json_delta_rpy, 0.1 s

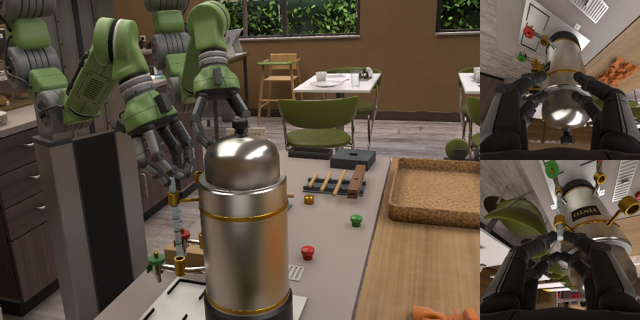R 586 -191 1060, 43 9 -90, -17 99 1, 6, tips 19 -10 146, 18 12 147, -18 6 145, -18 -5 145. L 541 -36 1080, 35 -25 -91, 58 81 0, 40, tips 19 28 146, 18 -28 146, -18 -27 147, -18 28 147. Base. Camera 1249 -677 1331, -69 67 -29, 71 71 -5

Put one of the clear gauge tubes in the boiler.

{"right": {"position": {"x": 0.2, "y": 0.3, "z": -1.8}, "grip": 0.00}, "left": {"grip": 0.31}}
